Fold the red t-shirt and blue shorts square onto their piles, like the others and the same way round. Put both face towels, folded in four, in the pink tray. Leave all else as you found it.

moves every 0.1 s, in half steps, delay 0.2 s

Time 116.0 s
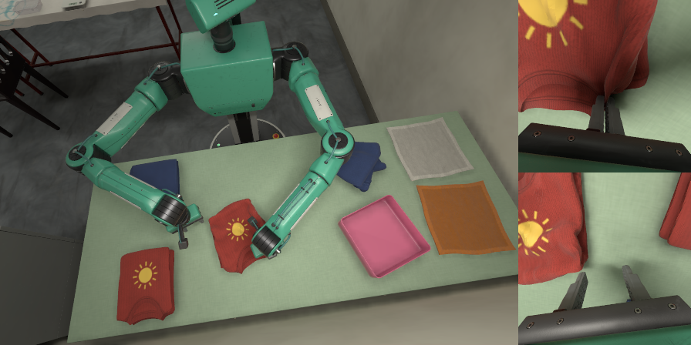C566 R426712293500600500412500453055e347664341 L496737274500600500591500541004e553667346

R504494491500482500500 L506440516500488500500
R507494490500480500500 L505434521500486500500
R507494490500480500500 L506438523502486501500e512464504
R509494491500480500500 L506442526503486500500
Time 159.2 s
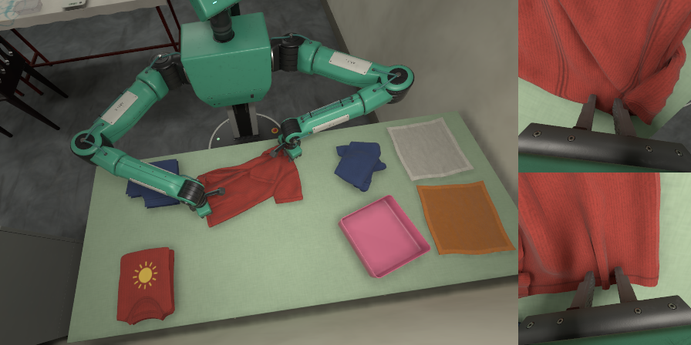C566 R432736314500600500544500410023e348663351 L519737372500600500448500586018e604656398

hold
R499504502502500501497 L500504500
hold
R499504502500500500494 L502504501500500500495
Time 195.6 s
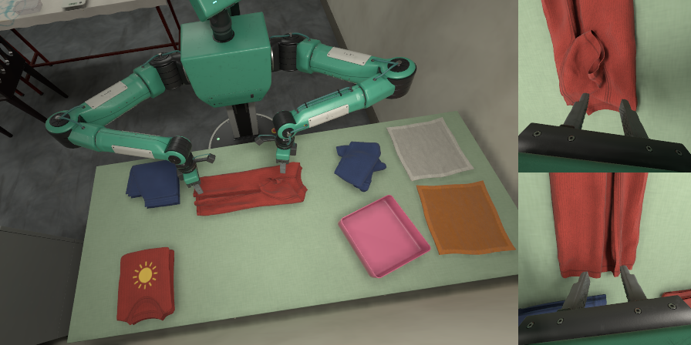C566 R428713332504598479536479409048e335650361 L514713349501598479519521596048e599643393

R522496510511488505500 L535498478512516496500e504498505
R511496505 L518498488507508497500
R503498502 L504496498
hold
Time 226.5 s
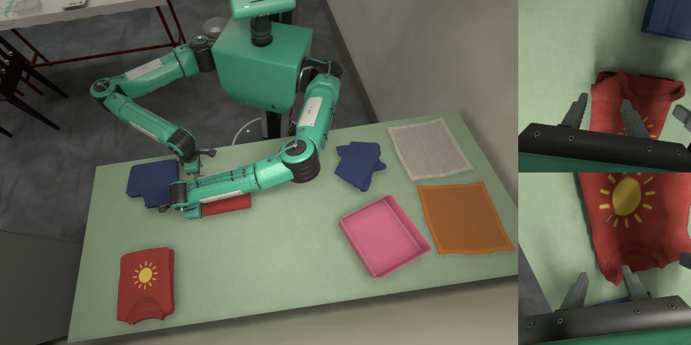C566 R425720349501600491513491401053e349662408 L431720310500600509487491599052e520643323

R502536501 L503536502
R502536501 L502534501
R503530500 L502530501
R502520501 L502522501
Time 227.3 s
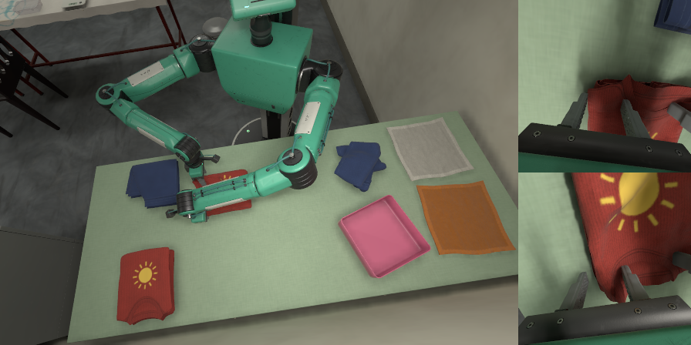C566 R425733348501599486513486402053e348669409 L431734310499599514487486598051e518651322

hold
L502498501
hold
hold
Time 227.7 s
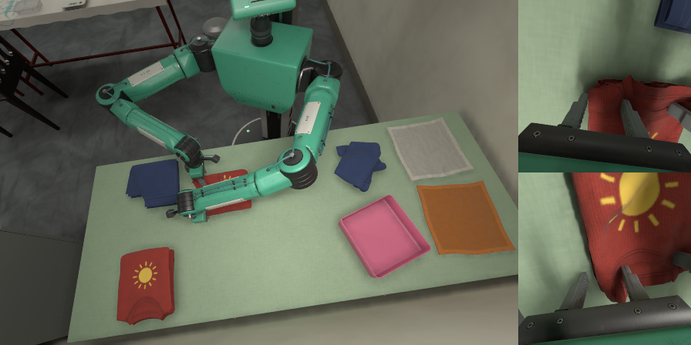C566 R425733348501599486513486402053e348669409 L431734310499599513487486598052e519651322

hold
R502500501
R502502501 L502502501
R503504500 L500504503
R503504500 L502506504
R502504501 L503506502
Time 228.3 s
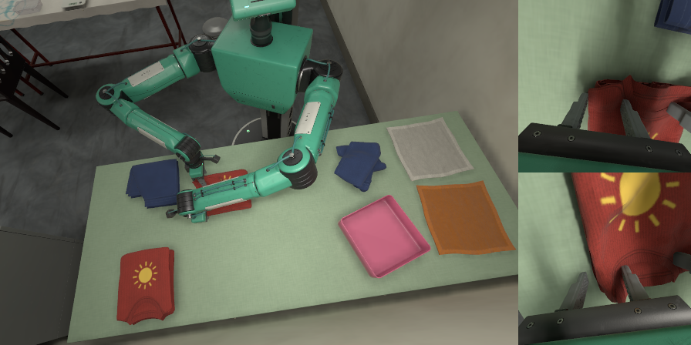C566 R425733348501599486513486402053e348669409 L431734310499599514487486598052e519652322

R502504501 L503508502
R502506501 L502506501
R503506500 L500506503
R503504500
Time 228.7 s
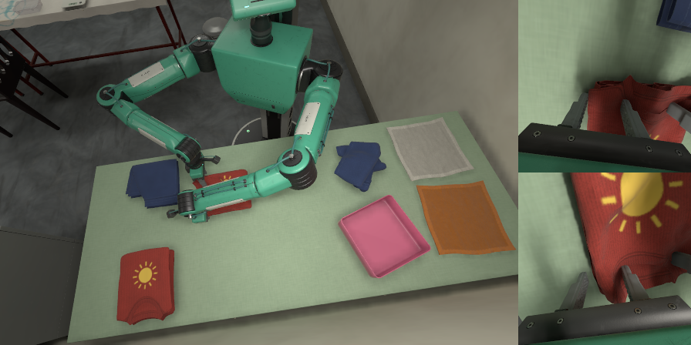C566 R425735348501599486513486402053e349670409 L431736311499599513487486598051e518653322

R503504500 L503504502
hold
R502504501
hold
hold
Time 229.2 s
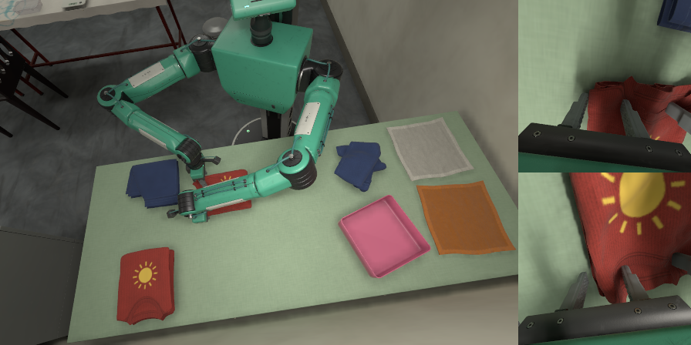C566 R425736347501599486513486402053e349670408 L431736311498599513487487598051e518653322

hold
R502504501500500500496 L500504503500500500496
R501504498 L502504504
R501502498498500499496 L502504504503498500496
R502504497 L501504506504498501500
R502504497498500499496 L501506506504500501496
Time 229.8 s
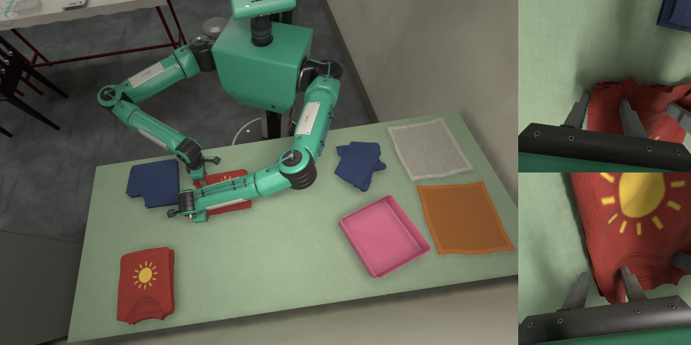C566 R425736347502599486513486402045e349671408 L431736311498599513487487598044e518653322

R502504497497500500500 L501506508
R502504497497500500495 L503506507504500501496
R501504496496500499500 L501504508
R502504497496500499496 L501504508504500501496
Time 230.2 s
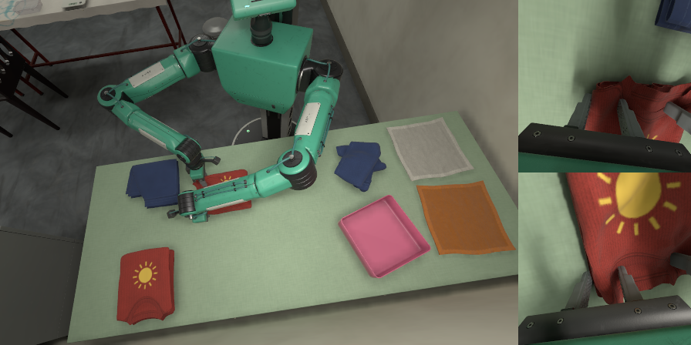C566 R425736346502599484513484402037e349671409 L431736312498599516487484598038e518654321

R502504494496500499500 L501506508506500502500
R503504495496500499495 L503504507507500500496
R503502495494500498500 L501504508507500500500
R502502497493500500497 L501504508507500500496
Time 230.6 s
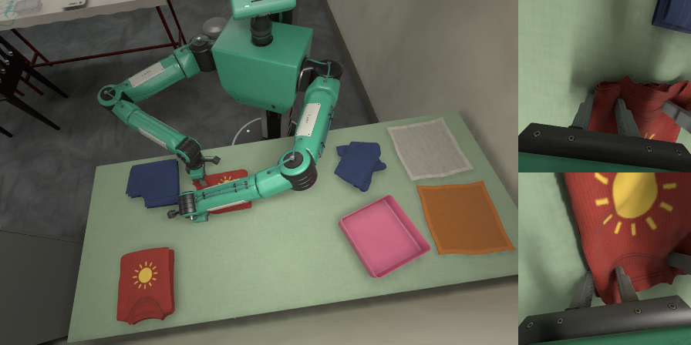C566 R425736345503598481513481403030e348671409 L431736313497598519487481597031e519655321

R501504496493500500500 L500506510509500501500
R502504497491500499495 L501504508509500501495
R502504494490500498500 L500506510510500502500
R503504495488500499496 L501504508513500502496
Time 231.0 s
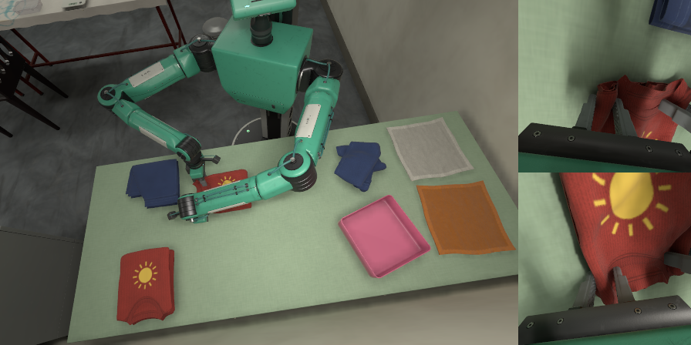C566 R425735345503597476513476404023e348672410 L431736314497597524487476596023e519656321

R502504494488500499500 L501504508515500503500
R503504495487500498495 L500504507515500503496
R502504494487500498500 L500506510513500502500
R503502495490500498496 L500504510510502500495
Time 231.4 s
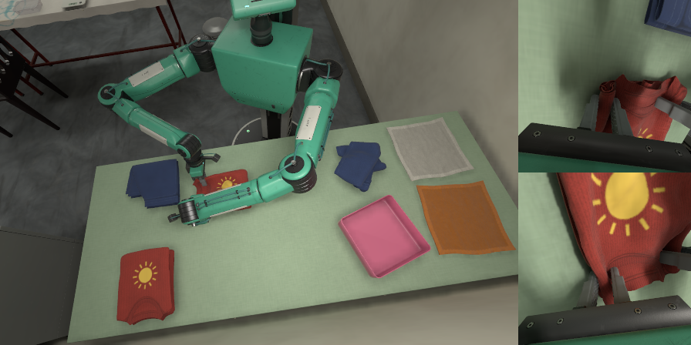C566 R425735344504595469512468406016e347673412 L431736314495595532487468594017e519659321

R502502494 L500504510
R503502495497500500493 L500502507503500502493
R502502497499500502493 L501502508502500501493
L501504506502500501495
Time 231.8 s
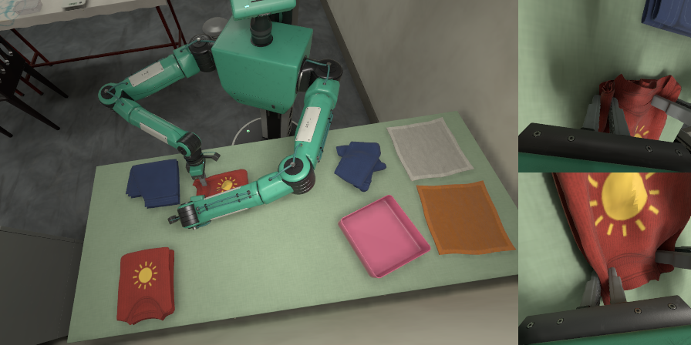C566 R426735343505593463512463408008e346674414 L431736315496593537488463592011e519662321

L501504506500500500495
L502504504500500500495
R503506500
L501504506
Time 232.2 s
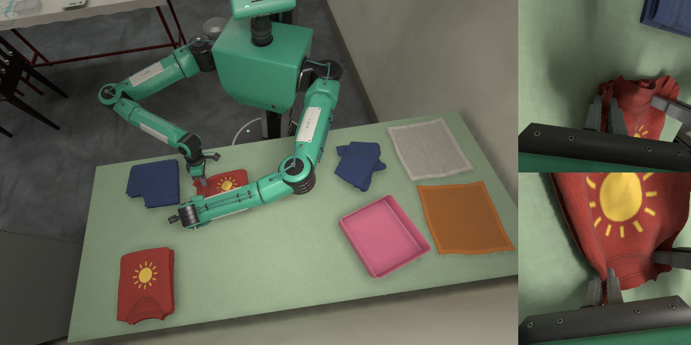C566 R426735343505593463512463408007e346674414 L431736315495593537487463592010e519662321

R502504501 L501506506
hold
L502504504
hold
R503506500
hold
R502504501
L501506506
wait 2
R500506500 L502504504
hold
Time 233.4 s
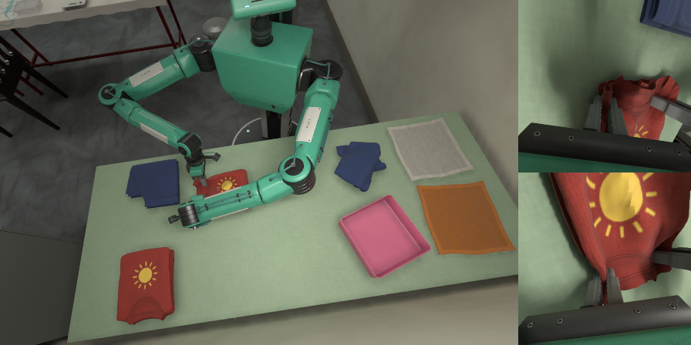C566 R426735342505593463512463408007e346674414 L431736316496593537487463592010e519662321

R502504501
hold
L501506506
hold
hold
L502504504
hold
hold
L501506506
hold
hold
L502504504
hold
hold
L501506506
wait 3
L502504504
hold
hold
L501506506
hold
hold
L502504504
hold
hold
L501506506
hold
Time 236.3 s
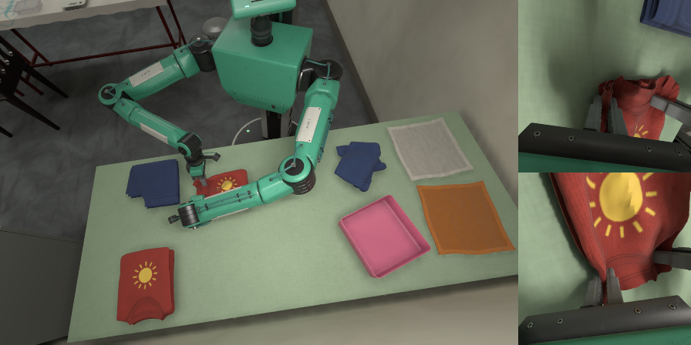C566 R426735343505593463512463408007e346674414 L430736316495593537487463592010e519662321

hold
hold
L502504504
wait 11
R503500500 L502498504500500503500
R503492500499500504500 L502490504501500506500
R504480501500500507500 L503480502500500507500
R504470501499500509500 L505470503499500509500
R504464501498500510500 L506466502498500510500
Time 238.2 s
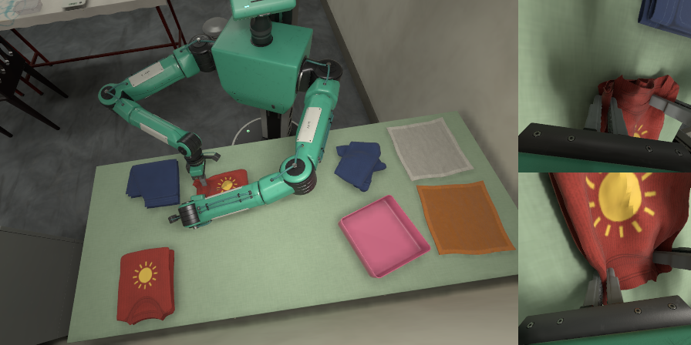C566 R426734342504593463512463408007e346673413 L430735316494593537488462592010e521662320

R506464502498500510500 L506464502498500510500
R506464502499500509500 L506464502500500510500
R504466501499500509500 L504466501500500510500e515486496
R503472502499500509500 L503472502500500507500
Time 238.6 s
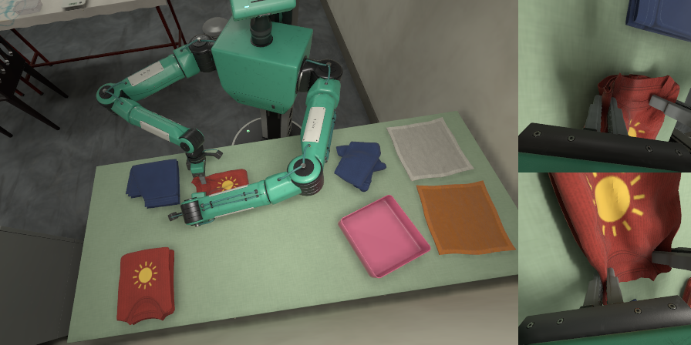C566 R426728342498592462515463408007e348670410 L431729316488593536490463592010e526659319

R503480502 L504480501499500504500
R502490501500500503500 L503488502
L502496501500502503500
R502498501
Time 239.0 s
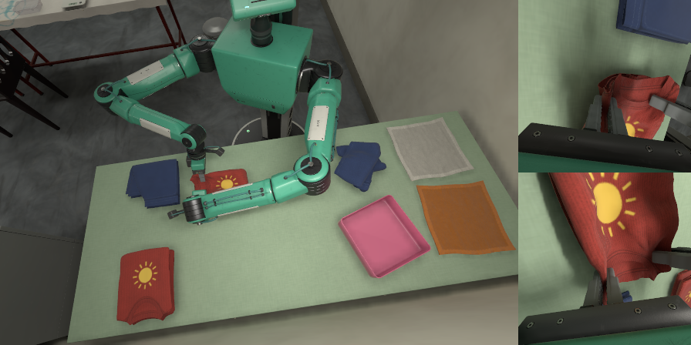C566 R427722343493592461517463409007e349666408 L432723316483592535492463592010e530656318

hold
hold
hold
hold
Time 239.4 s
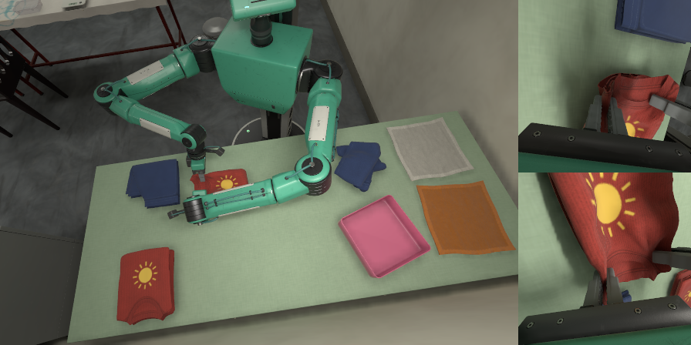C566 R427722343493592462517463409007e349666407 L432723316482592536493463592010e530656318

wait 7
R506488502499500504500 L505486503499500502500
R510476502497498508500 L510474502498500506500
R519460504498498510500 L518460503498500510500
R524452504498500513500 L522454503498500513500
R527446504499500516500 L525448503499500516500e548484494
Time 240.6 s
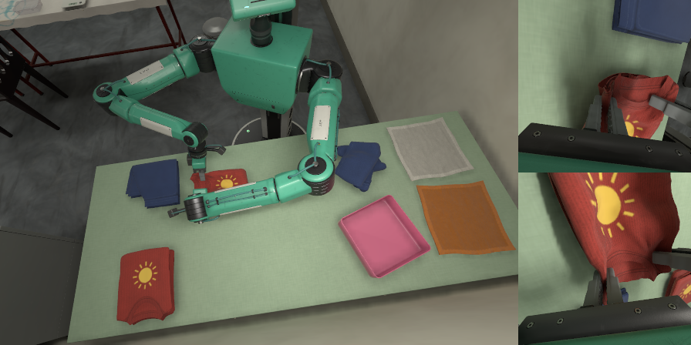C566 R428719343490591460519463409007e350664406 L433720316480592535494463593010e532655318

R527448504499500516500 L525448503499500516500e551482497
R525448506499500516500 L527450504498502513500
R527448507497500515500 L527448507498502513500
R527450507497500515500e539456466 L528450505499500516500
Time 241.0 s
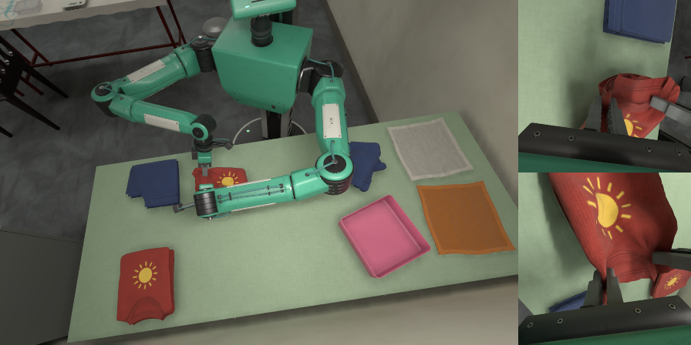C566 R433708343480589460523464409007e356657398 L437710317470589533497464593010e543651317

R530450506497500515500e540454467 L531450505499500516500
R534452504498498513500e542448471 L533452506499500512500
R537452506498498510500e545432478 L533452509499498509500
R541452507499498509500e547424482 L534452507497498508500
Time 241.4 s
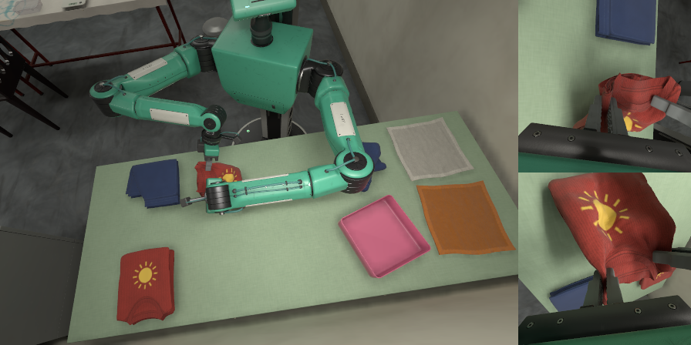C566 R439698344471586458527465410007e364647391 L443700317461586532501466594010e554649317

R545450509500496507500e554416489 L538452509497498508500
R544452507500496507500e551430490 L539454508500498507500
R540454506497498508500e551434494 L539454508500498507500
R534458507497498508500e548434502 L537456506500498507500
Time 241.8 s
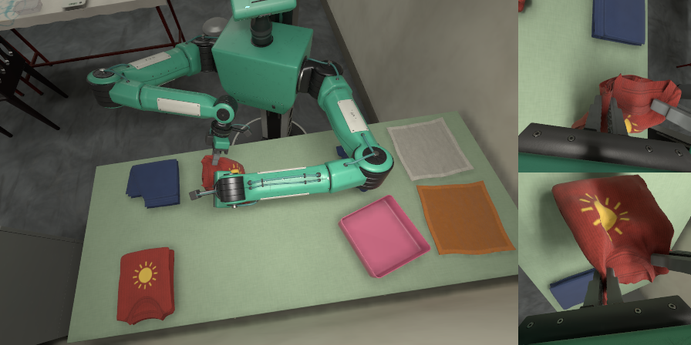C566 R448688346466584457531466411007e375632387 L451690319455584530501467594010e565646318

R527460507500496507500e537446506 L537458506499496509500
R519460504500492507500 L535462505498494506500
R510464500499488504500 L535464502499490504500
R503466495499480502500 L533466499500482503500e543482518
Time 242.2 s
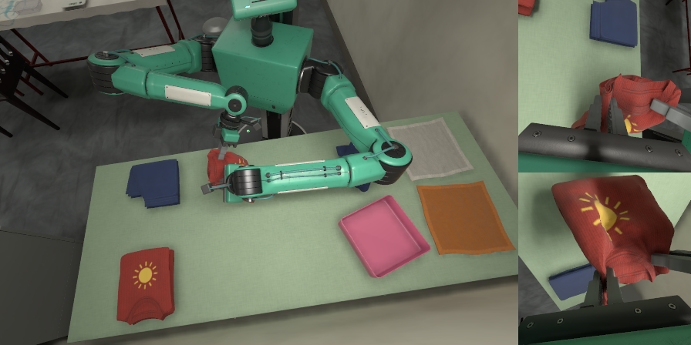C566 R455679346462581455536468413007e386616387 L460680320449581527500468595010e578643321

R501466488499472502500 L534466497499474502500
R501468484500470500500 L534468497500470500500
R501472481500470500500 L534472497500468500500
R501480481500470500500 L525480496498470499500
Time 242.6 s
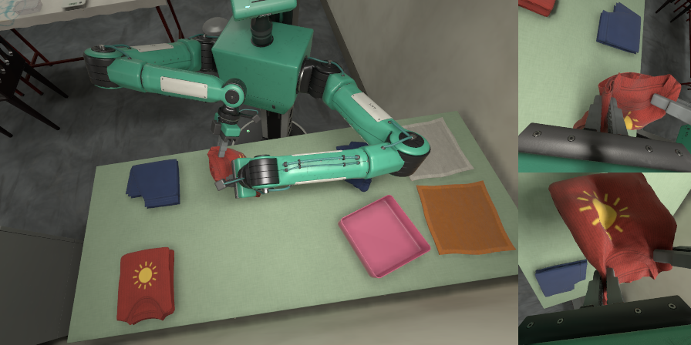C566 R456673344469580449549468419007e384615389 L466674319444580520487468594010e586640325

R501484484498468499500 L518484495498470499500
R498490489498468499500 L507490497501470498500
R493496493500470500500e461536510 L499496502501470498500
R487498494500470500500e456542513 L495500504500468500500
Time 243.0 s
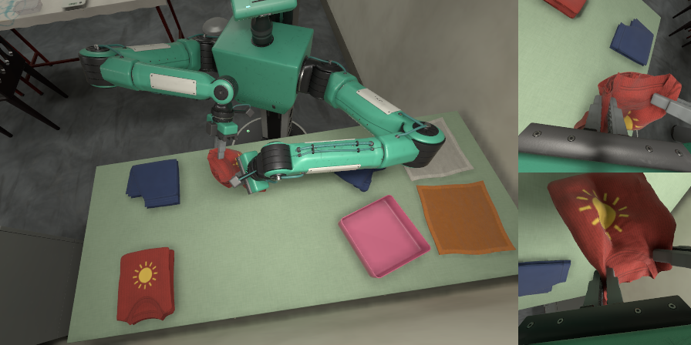C566 R456669340481580443566467432007e378617392 L471670318441580507466468589010e593636329

R482500495500470500500 L493498510500468500500e498470510
R475498497500470500500 L491498513500468500500e493466510
R470498498500468500500 L487496518498468499500
R462500498500468500500 L482498522500470500500
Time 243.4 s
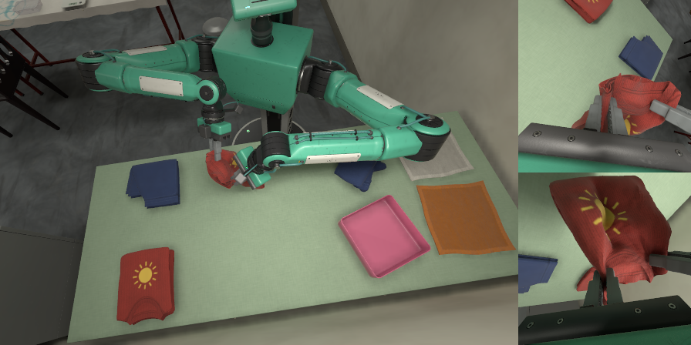C566 R454669338493580441579468448007e369624396 L470670318441581494447467578010e594632331

R458500497500470500500 L481500523500470500500
R452498498500470500500 L477500526500468500500
R450496502500470500500 L472498529500468500500
R446498501500470500500 L464498534500470500500e442450503
